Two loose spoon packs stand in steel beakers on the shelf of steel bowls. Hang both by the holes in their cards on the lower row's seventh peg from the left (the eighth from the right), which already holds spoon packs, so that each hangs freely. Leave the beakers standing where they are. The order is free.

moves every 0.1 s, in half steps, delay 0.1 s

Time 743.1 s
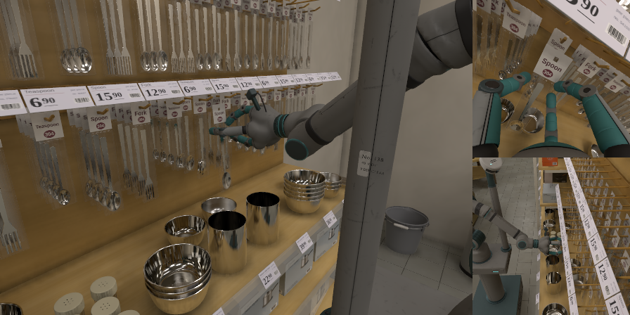C518 R496542457426515565566501575040t500444682i515508678m486508678e589478327

hold
R500492500
R497484500499500499500
R494476503
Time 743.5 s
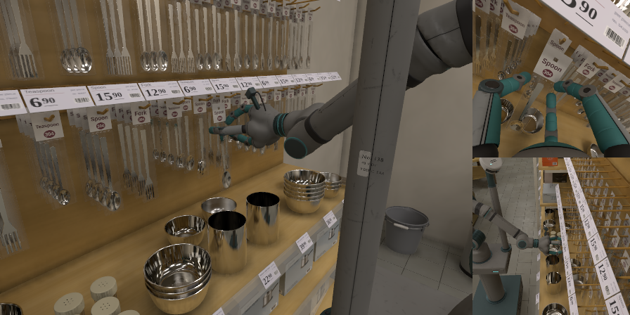C518 R496541458426515565566501575040t500444682i515508678m486508678e589478327

R493472504
R493472504499498499500
R491474505
R493484507499500499500
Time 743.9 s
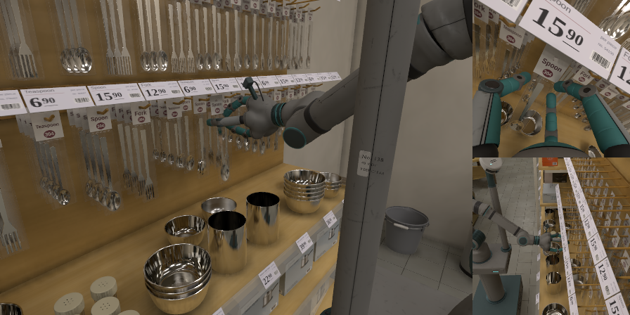C518 R494535459426517565566500575040t500444682i515508678m486508678e590477326

R494492505
R497496503
hold
hold
hold
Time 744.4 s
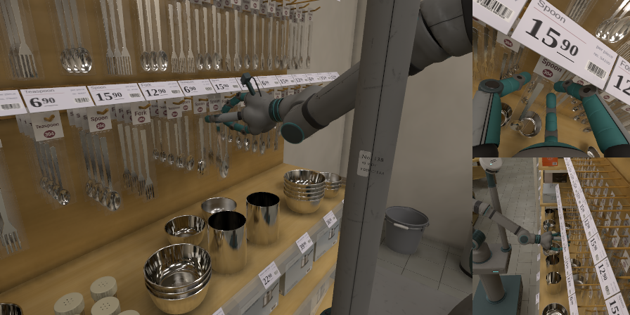C518 R493534459426518565566500575040t500444682i515508678m486508678e590477326

R497500503
R496500504
R494500503
R494498503
R496500504
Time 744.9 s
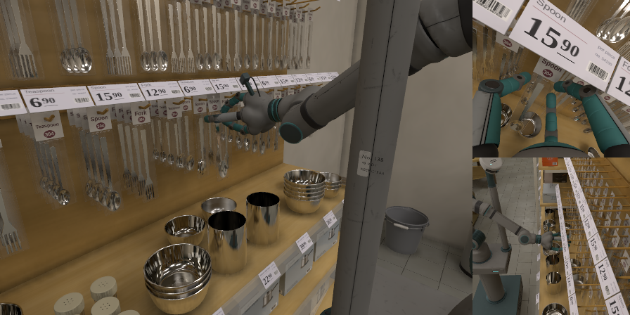C518 R492534460426517565566500575040t500444682i515508678m486508678e589477327

R496502504
R496502504
R496502504
R497502503
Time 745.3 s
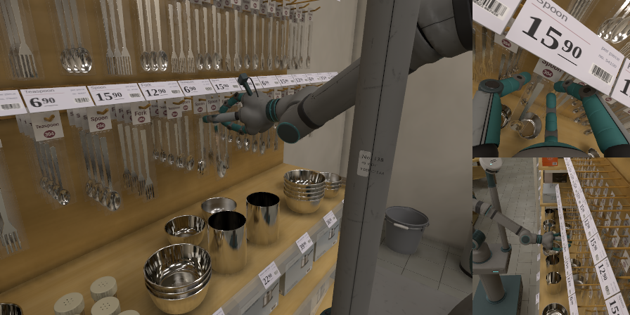C518 R491534461426518565566500575040t500444682i515508678m486508678e588477328

hold
hold
R497502503499500499500
R494504505497500497500
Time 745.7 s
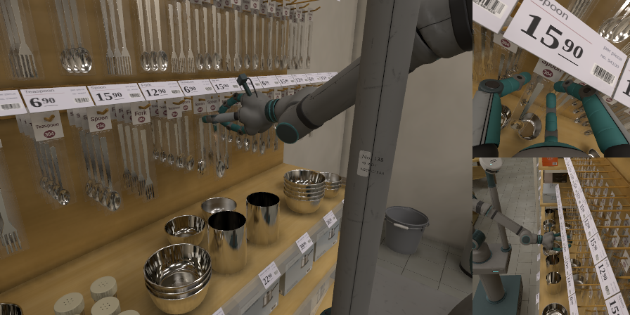C518 R491534461426517565566501575040t500444682i515508678m486508678e588477329

R493504507497500497500
R493506507497500497500
R491506505
R491506505499500499500
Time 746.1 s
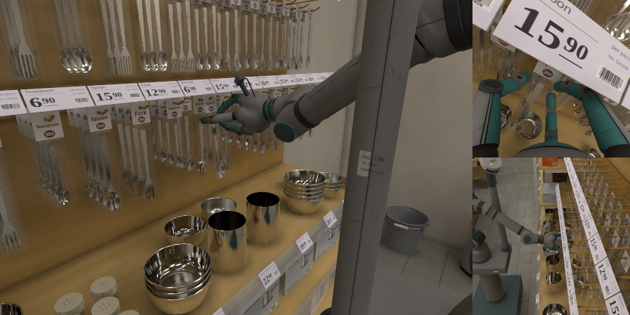C518 R489535463426520564566501575040t500444682i515508679m486508678e586477330

R491506508
R491506508
R491504508503500503500
R491502508505500506500
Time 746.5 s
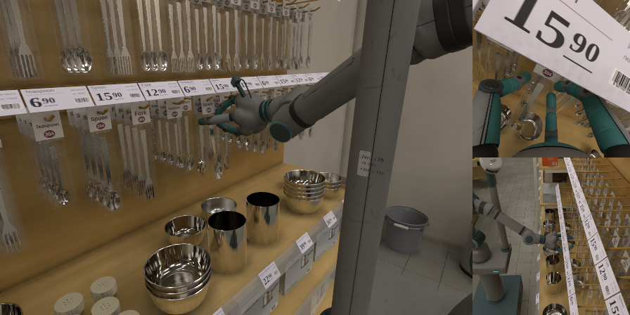C518 R487537464426521564566501575040t500444682i515508679m486508678e585478333

R490500510508500509500
R490500510508500509500e488518514
R490502510508500509500
R490502510510500510500
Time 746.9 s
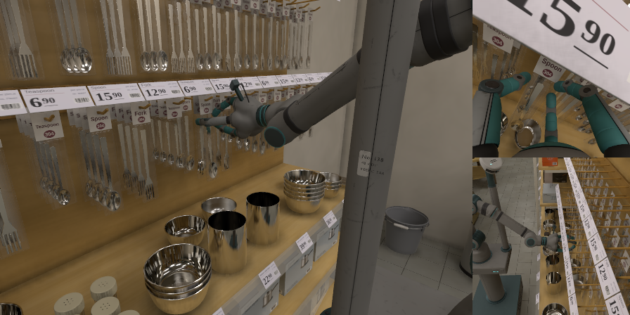C518 R485537466425514565566501575040t500444682i515508678m486508679e583480335

R491502508507500507500
R494500505504500504500
hold
R500500500501500501500
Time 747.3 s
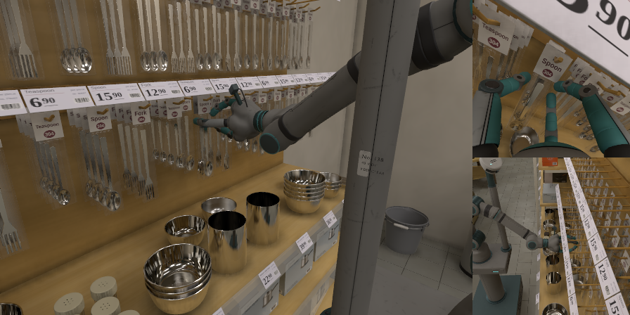C518 R483537468425506566566501575040t500444682i515508678m486508678e580482338

hold
hold
Rt500488499i505503500m495503500
Rt500480500
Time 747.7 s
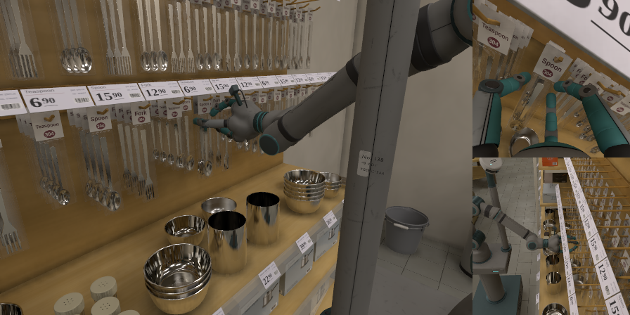C518 R483537468425505566566501575042t500442682i515508678m485508678e580482338

Rt500481500i505503500
Rt500481498i505504499m495504499
Rt500491497i505504500m495503500
Rt500498498i507505501m493504501
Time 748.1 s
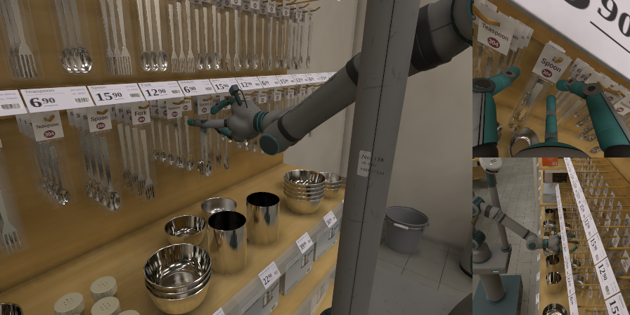C518 R483537468425505566566501575068t500418680i522512677m479512678e580482338

Rt500504499m494503501
Rt500504500
Rt500503499
hold
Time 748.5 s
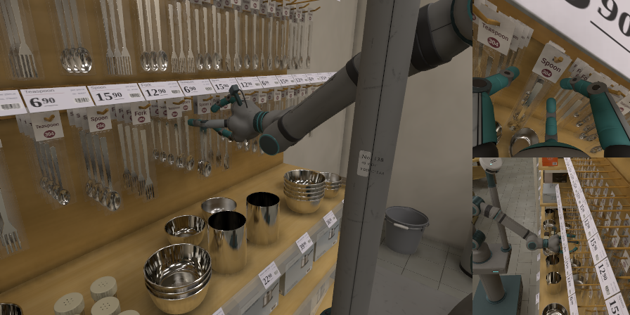C518 R483537468425505566566501575074t500421679i527515679m474515679e580482338

Rt500501500
hold
hold
hold
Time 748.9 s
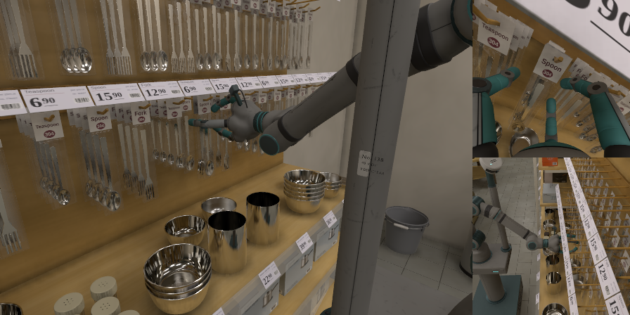C518 R483537468425505566566501575073t500423679i527515679m473515679e580482338

hold
hold
hold
hold
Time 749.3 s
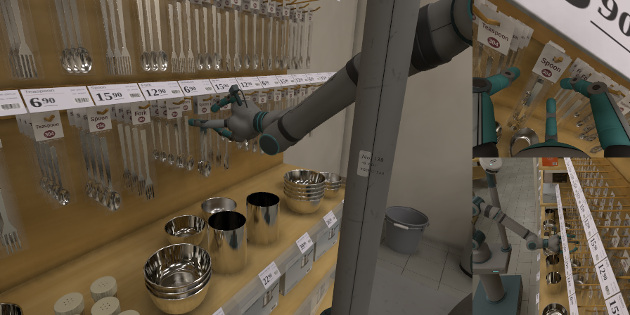C518 R483537468425505566566501575073t500423679i527515679m473515679e580482338

hold
R509502497
R519506494
R527510485
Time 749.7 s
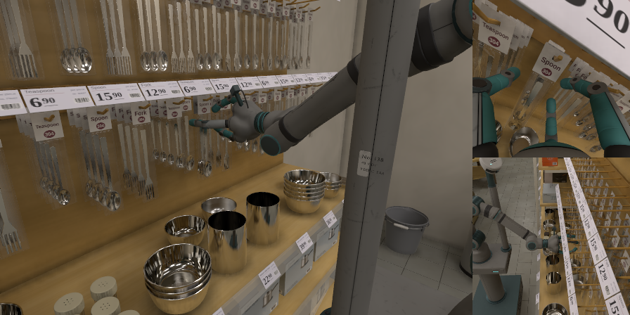C518 R485537468425505566566501575073t500423679i527515679m473515679e581482338

R533510474
R542512460
R550512451
R554510447
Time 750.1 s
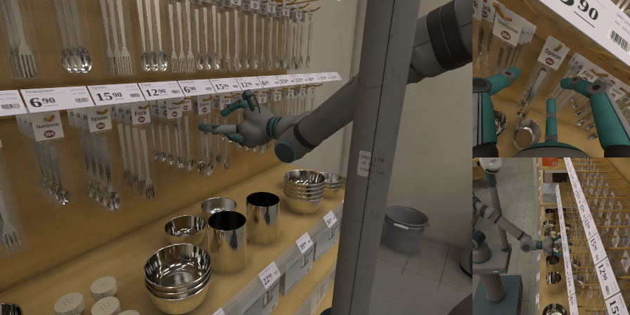C518 R494541459425506566566501575073t500423679i527515679m473515679e587481330

R554506449
R547506456
R535504464
R525502474
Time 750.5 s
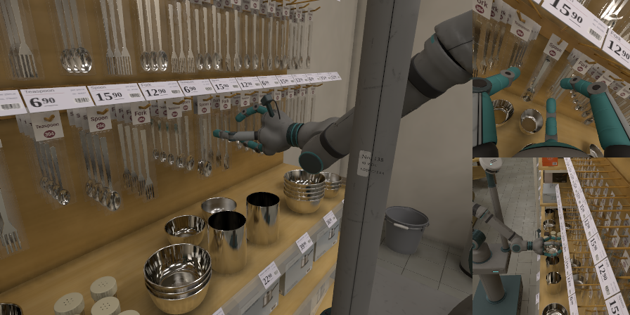C518 R504542450425506566566501575073t500423679i527515679m473515679e592480322

R516500485
R509500495
hold
R500500500
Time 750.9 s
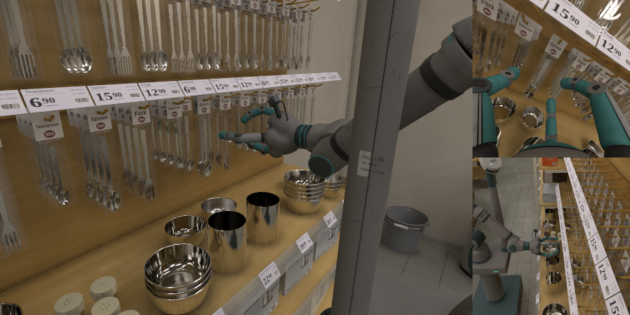C518 R507542448425505566566501575073t500423679i527515679m473515679e595479318

hold
hold
hold
hold
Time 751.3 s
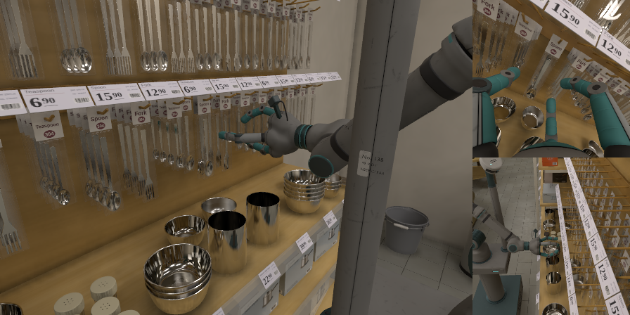C518 R507542447425505566566501575073t500423679i527515679m473515679e595479318

hold
hold
hold
hold
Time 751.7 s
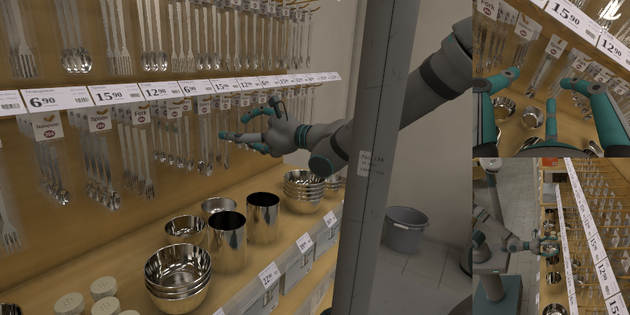C518 R507542448425505566566501575073t500423679i527515679m473515679e595479318

hold
hold
hold
hold
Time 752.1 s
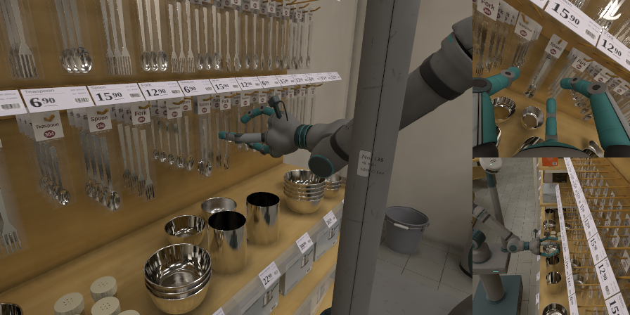C518 R507542448425505566566501575073t500423679i527515679m473515679e595479318

hold
hold
hold
hold
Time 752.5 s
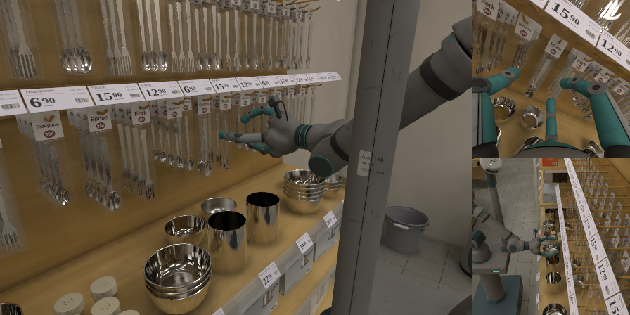C518 R507542447425505566566501575073t500423679i527515679m473515679e595479318

hold
hold
hold
hold
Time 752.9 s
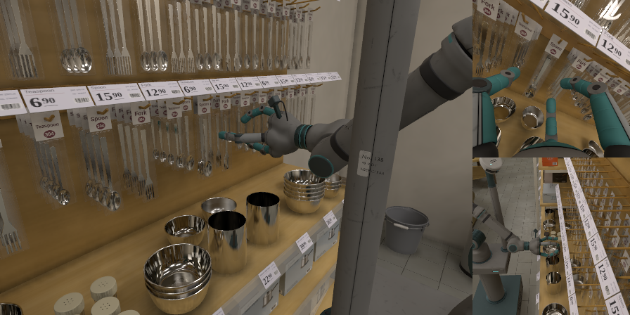C518 R507542448425505566566501575073t500423679i527515679m473515679e595479318

hold
hold
hold
hold
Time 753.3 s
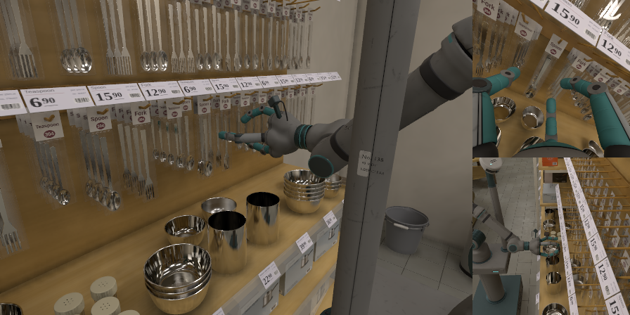C518 R507542447425505566566501575073t500423679i527515679m473515679e595479318

hold
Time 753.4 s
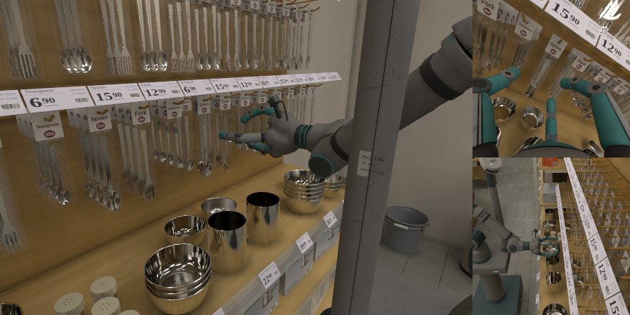C518 R507542448425505566566501575073t500423679i527515679m473515679e595479318

hold
hold
hold
hold
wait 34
done
